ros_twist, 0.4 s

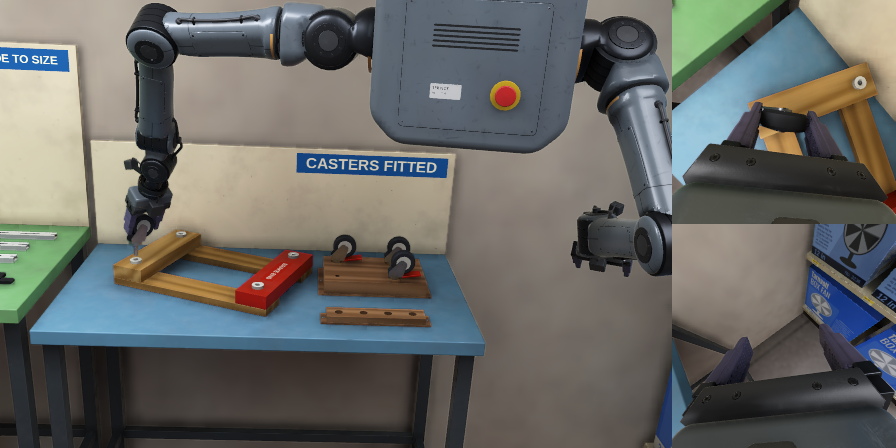R 315 -357 159, 71 -28 -65, -34 -94 4, 94. L 305 746 148, 32 38 -87, 76 -65 0, 59. Base. Camera -1250 47 761, 93 13 -34, 15 -99 5

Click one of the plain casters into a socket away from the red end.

right_twist: {linear: {x: 0.000, y: 0.000, z: 0.000}, angular: {x: 0.00, y: 0.00, z: 0.00}}
right_gripper: {position: 0.094}
left_twist: {linear: {x: 0.003, y: 0.003, z: -0.035}, angular: {x: 0.00, y: 0.00, z: 0.00}}
left_gripper: {position: 0.049}
cmd_vel: {linear: {x: 0.000, y: 0.000}, angular: {z: 0.000}}
